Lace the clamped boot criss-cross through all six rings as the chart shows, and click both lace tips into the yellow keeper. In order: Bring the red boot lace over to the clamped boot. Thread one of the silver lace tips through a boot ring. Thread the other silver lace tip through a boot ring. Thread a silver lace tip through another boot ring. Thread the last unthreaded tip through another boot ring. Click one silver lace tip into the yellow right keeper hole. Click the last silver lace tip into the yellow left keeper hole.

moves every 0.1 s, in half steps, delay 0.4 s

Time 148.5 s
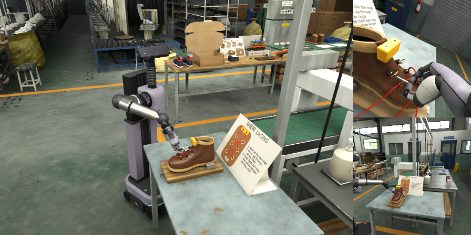C526 R501707567545588515518507402000t515532590i516545591m505536557r492535551e409653614

hold
hold
hold
R504498500500500496500
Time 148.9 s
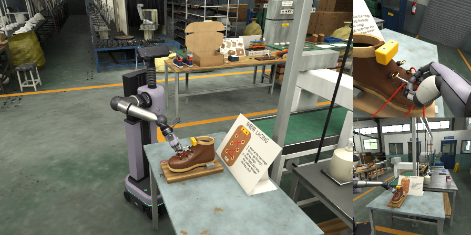C526 R502707567552584515516508402000t515532590i516545591m505536557r492535551e407655614

R509496501501502494500
R514496504504502490500
R517496506505504489500
R519498507508506484500
R521498508508506479500
R521500508511508474500
R518500509511508471500
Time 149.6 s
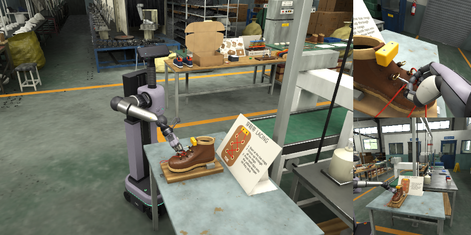C526 R503707568555582516515509402000t515532590i516545591m505536557r492535551e407655613

R518500509512508470500
R517500511512508470500
R511498512515514483500
R509496512519518500500
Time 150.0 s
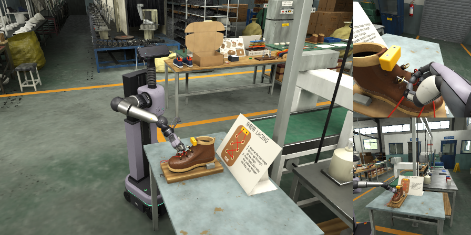C526 R507707568564574517513512402000t515532590i516545591m505536557r492535551e407657613

R505494510515516509500
R504494509509510508500i500499500
R501496506
hold
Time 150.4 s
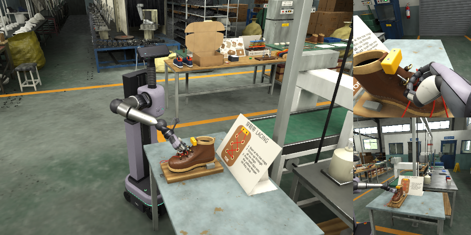C526 R509707570575564518509518402000t515533590i516545591m505536557r492535551e407658612

hold
Rt500501500
hold
hold
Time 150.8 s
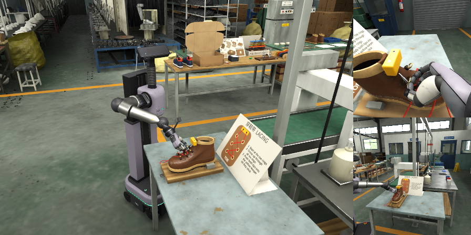C526 R510706571573566518503523403000t514533590i516545591m505536557r492535551e408657613

Ri500498499
hold
hold
hold
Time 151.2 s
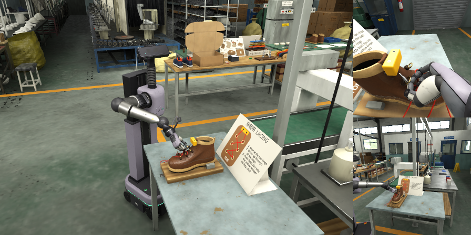C526 R510706571573566518502523403000t514534590i516545591m505536557r492535551e408657613

hold
Rt501500500i500499500r500500501
Rt501497500i500503500m500500502r500499503
Rt500495501i499506501m500501503r500499504
Rt500494501i499506501m500501503r500499504
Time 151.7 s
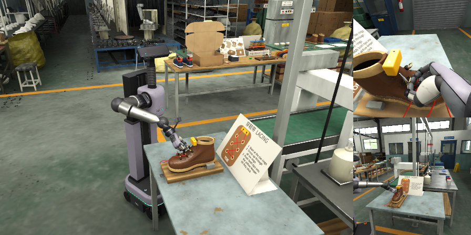C526 R510706571573566518502523403000t514534590i516545591m505536557r492535551e408657613

Rt500495501m500500502
Ri500502500m500500502r500500501
Rt501499500
hold
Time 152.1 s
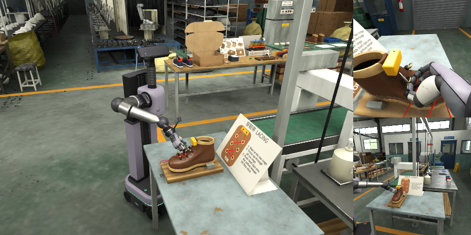C526 R510706571573566518502523403000t514531590i515548592m505537559r492534554e408657613

R496494500m500500501
R487486499
R480480497
R476476497
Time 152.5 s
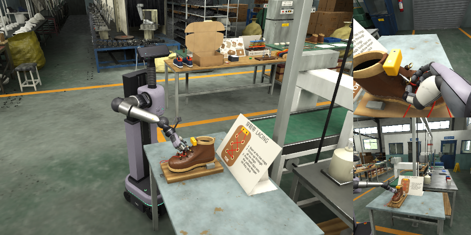C526 R510706571573566518502523403005t514527591i515551592m505537562r492533555e408657613

R482480498
hold
hold
R499498502
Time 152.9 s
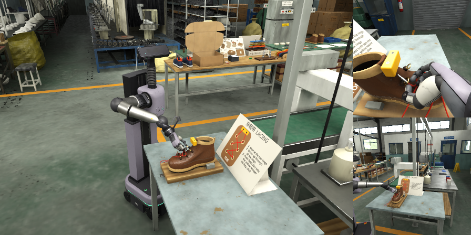C526 R508704570573566518502523403005t515527591i515551592m505537562r492533555e406657613

hold
hold
R506492501488504519500t500501500
R513486501477508537500
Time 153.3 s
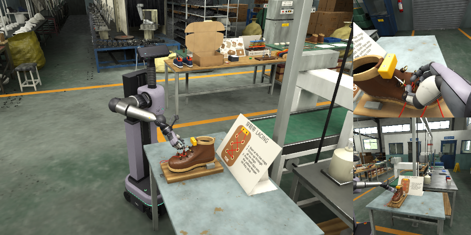C526 R506703570573566518502523403005t515527591i515551592m505537562r492533555e404657614

R521480501467512553500e579430509
R525480501463514559500e595428514
R525480501464514562500
R525482501464514562500
R527488502468512555500
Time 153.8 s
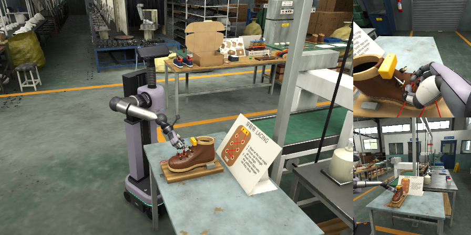C526 R506702569566575512498517401004t515528591i515551592m505537562r492533555e410651614

R527498502472510546500
R526510504481506531500
R525520506
R518522504
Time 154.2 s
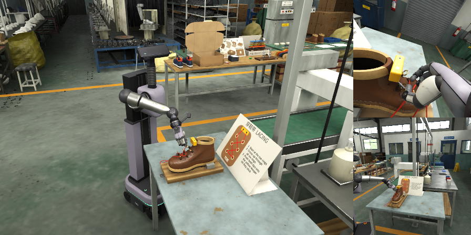C526 R509700568537592491489495401004t515528591i515551592m505537562r492533555e427641618

R514522504
R509514501
R504508500
hold
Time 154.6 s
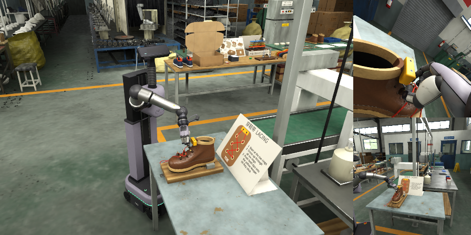C526 R513702568521596481487483402004t515528591i515551592m505537562r492533555e438640620

hold
hold
Rt499504500i500495500
hold
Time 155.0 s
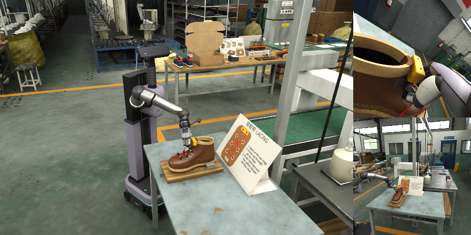C526 R514704568520596481487483402004t515528591i515551592m505537562r492533555e439640620

Rt500504500i501495500
Rt500503500i501495500
Rt500503500i500499500
Rt500503500
Rt500501498i500497498m500500499
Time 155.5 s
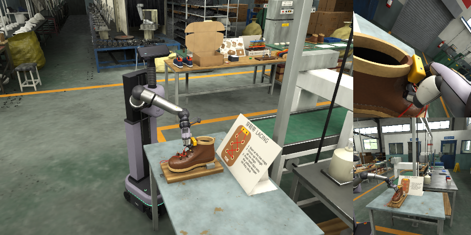C526 R514705568521596481487483402000t514531591i515548592m505537562r492533555e439640620

Rt501500498m500500498r500500498
Rt501501498i501495498m500500497
Rr500500497
Rt500502500i500498499m500500497
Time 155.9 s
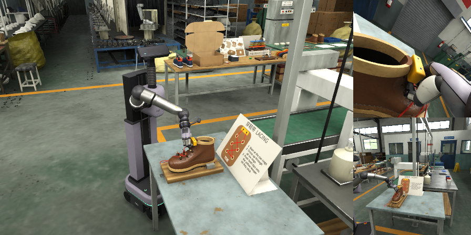C526 R514704568521596481487483402000t514533591i515547592m505537562r492533555e439640620

hold
Rr500501499
Rr500501499
hold
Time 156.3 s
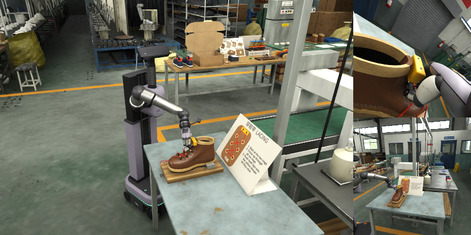C526 R514704568521596481487483402000t515533590i516544591m505537559r492534553e439640620

R499498502503500492500
R499496502506498475500
R496494502510498461500e442516480
R494492501511496452500
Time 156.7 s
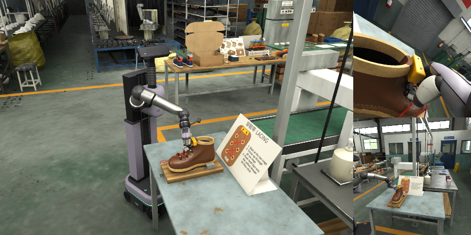C526 R514704568521596481487483402000t514533590i516544591m505537558r492534552e439640620

R494492501512496451500
R496492502513496449500
R496492502513496449500
R496492502514496450500
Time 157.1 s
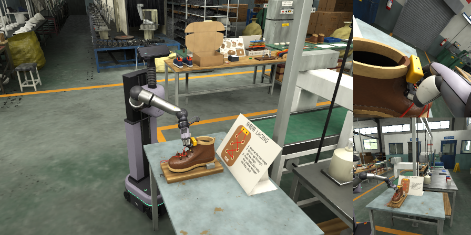C526 R514704568533593484486488402000t514533590i516544592m505537558r492534551e432642617

R496492502516494451500
R497494501517494449500
R497494501519492451500
R497494498519492451500
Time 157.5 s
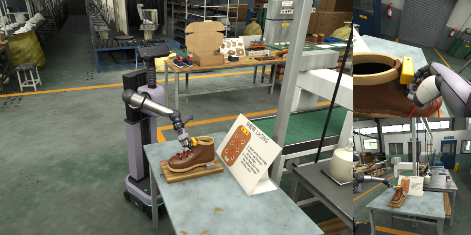C526 R514703568558581491486498401000t515533590i516544592m505537558r492534551e421647615

R497492498518492452500
R498490496518490452500
R496486495517492454500
R495484492514494459500
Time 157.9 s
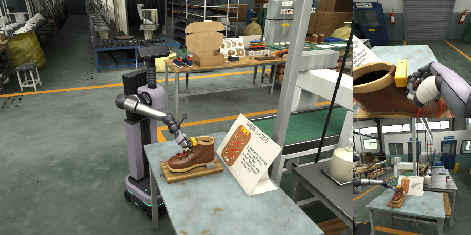C526 R514701568578563500491511401000t515533590i516544592m505537558r492534551e412655612

R493480493510496469500
R494478494506496478500
R495478497499492490500
R496478502490482505500
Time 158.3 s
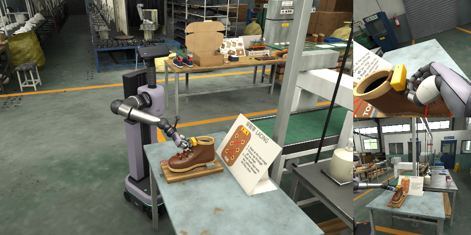C526 R514699568591541509500522403000t515533590i516544592m505537558r492534551e405663612

R499480506482476517500
R500482512477472526500e548378532
R499482509476472527500e592332557
R492476502472472530500
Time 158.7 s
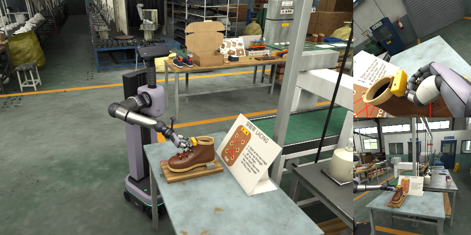C526 R513696567595530513505525403000t515533590i516544592m505537558r492534551e403664612

R487466499467470534500
R486464500465466537500
R489470510465462542500
R494478517464460543500t500503498i500497499m500500499r500500499
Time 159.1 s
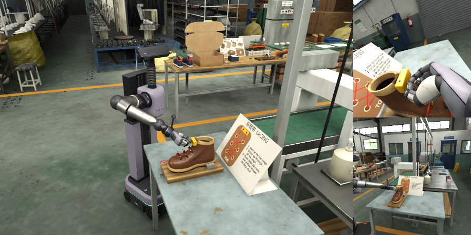C526 R514695569587544524519516403000t515533590i516544592m505537558r492534551e414642618

R496482521464460543500t500502499i500498500
R497484531464458543500i500498499
R496492545466456543500
R495496558466456543500e536476553
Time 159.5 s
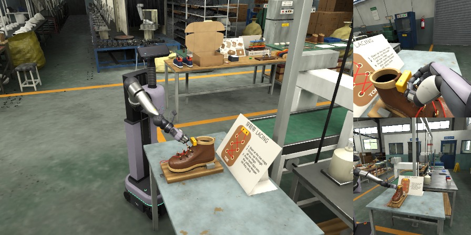C526 R512690570571564528535502406000t514533590i516544592m505537558r492534551e433627631

R493504569468456541500e527476555
R495508572467456541500e526476556
R500516573469458539500e531480557
R512526576472464534500e531484552
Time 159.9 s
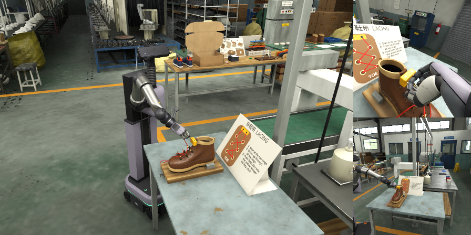C526 R510689575547584528556496417000t514533590i516544592m505537557r492534551e441622639

R527544578478472524500e530492542
R543558583485480517500e529498530
R552568584488486511500e531504519
R556572584489488510500e533508511
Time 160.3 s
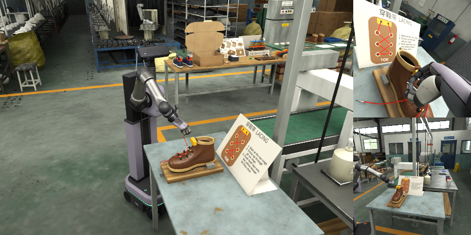C526 R509691585521596519575497434000t514533590i516544592m505537557r492534551e446619648

R558574585488488509500
R558574585489488507500
R558576585489488507500
R558574585490488508500
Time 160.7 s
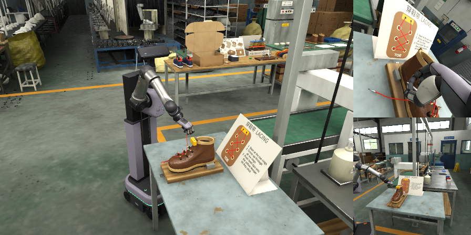C526 R515700597510599512582499443000t514533590i516544592m505537557r492534551e451619652

R559574584489488507500
R551576577491490506500
R542580561491492506500
R530582540493494503500
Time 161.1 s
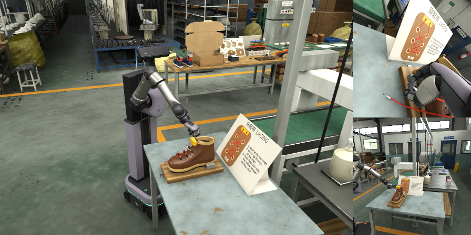C526 R524713610505600506586499448000t514533590i516544592m505537557r492534551e458622653

R516586517e522552431
R504582500e509556421
R496572491e506554426
R495560490e501548437
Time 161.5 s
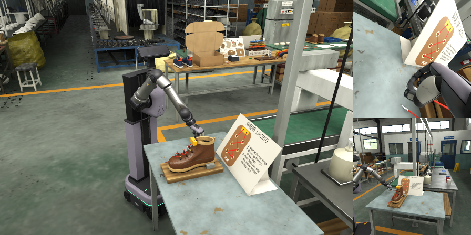C526 R532725621500600501588500453000t514533590i516544592m505537557r492534551e466628651

R495544490500500500500e497538451
R496530491e498528466
R497516493e498516480
Re498508492
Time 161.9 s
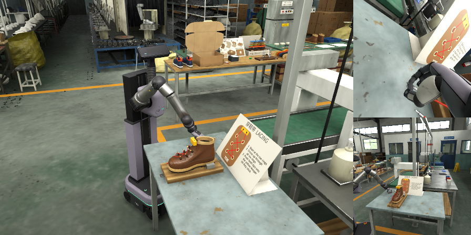C526 R533738622500600500589500454000t514533590i516544592m505537557r492534551e467636640

R499502502
hold
hold
hold
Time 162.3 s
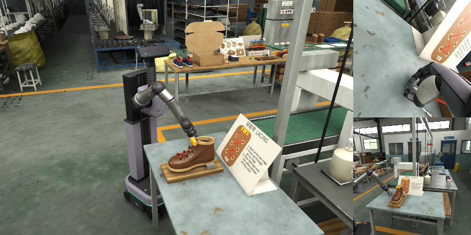C526 R532743620500600500589500454000t514533590i516544592m505537557r492534551e467639635

hold
hold
Rt500501499i500499499
Rt500499500i500499500
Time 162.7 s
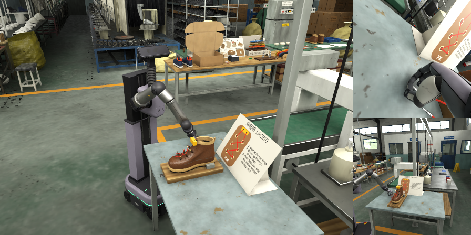C526 R532743620500600500589500454000t514533590i516544592m505537557r492534551e467640635

Rt500498500i500502500
Rt500497500i500503500
Rt500496500i499505500
Rt500495500i499507500m500500502r500500502
Ri499506500r500499503
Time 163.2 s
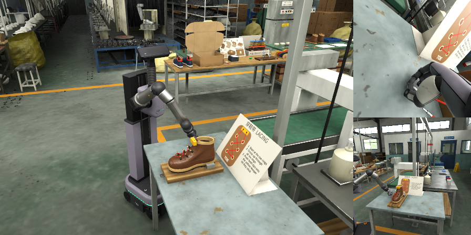C526 R532743620500600500589500454000t514532590i516544592m505537557r492534551e467640635

Rr500499504
Rm500500502
Rm500500504r500500502
R499490502
